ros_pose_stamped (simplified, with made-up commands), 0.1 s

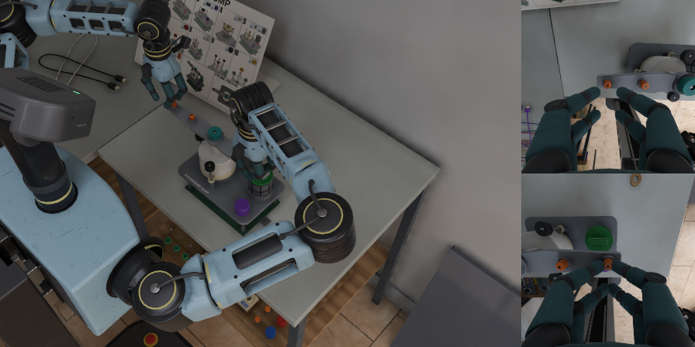R 441 -76 223, 2 1 -100, -1 -100 -1, 7, tips 18 -11 131, 19 12 130, -19 6 131, -19 -5 131. L 441 207 257, 0 0 -100, 2 -100 0, 20, tips 19 19 131, 19 -18 131, -19 -18 131, -19 18 131. Base. Camera -98 -599 1230, 43 40 -81, 68 -73 0
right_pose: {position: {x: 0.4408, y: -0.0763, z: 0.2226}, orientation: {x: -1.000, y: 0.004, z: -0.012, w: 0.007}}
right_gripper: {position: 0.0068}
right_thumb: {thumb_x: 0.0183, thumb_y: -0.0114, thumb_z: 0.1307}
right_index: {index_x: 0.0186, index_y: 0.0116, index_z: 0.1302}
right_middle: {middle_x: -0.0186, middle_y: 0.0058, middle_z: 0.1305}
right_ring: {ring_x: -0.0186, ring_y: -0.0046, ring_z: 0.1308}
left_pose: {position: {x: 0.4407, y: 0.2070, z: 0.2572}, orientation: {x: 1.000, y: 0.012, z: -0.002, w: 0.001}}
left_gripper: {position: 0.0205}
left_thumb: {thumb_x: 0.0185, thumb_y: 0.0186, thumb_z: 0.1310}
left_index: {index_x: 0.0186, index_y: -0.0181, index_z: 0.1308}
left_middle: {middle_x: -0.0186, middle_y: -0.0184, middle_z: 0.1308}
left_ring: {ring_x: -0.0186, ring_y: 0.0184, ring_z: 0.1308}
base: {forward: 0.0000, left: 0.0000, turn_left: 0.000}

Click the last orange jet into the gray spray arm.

right_pose: {position: {x: 0.4406, y: -0.0768, z: 0.2181}, orientation: {x: -1.000, y: 0.004, z: -0.013, w: 0.017}}
right_gripper: {position: 0.0000}
right_thumb: {thumb_x: 0.0185, thumb_y: 0.0013, thumb_z: 0.1253}
right_index: {index_x: 0.0186, index_y: -0.0093, index_z: 0.1193}
right_middle: {middle_x: -0.0186, middle_y: -0.0128, middle_z: 0.1203}
right_ring: {ring_x: -0.0186, ring_y: 0.0157, ring_z: 0.1195}
left_pose: {position: {x: 0.4406, y: 0.2071, z: 0.2572}, orientation: {x: 1.000, y: 0.012, z: -0.002, w: 0.001}}
left_gripper: {position: 0.0206}
left_thumb: {thumb_x: 0.0185, thumb_y: 0.0178, thumb_z: 0.1312}
left_index: {index_x: 0.0186, index_y: -0.0180, index_z: 0.1308}
left_middle: {middle_x: -0.0186, middle_y: -0.0179, middle_z: 0.1308}
left_ring: {ring_x: -0.0186, ring_y: 0.0179, ring_z: 0.1307}
base: {forward: 0.0003, left: 0.0000, turn_left: 0.000}
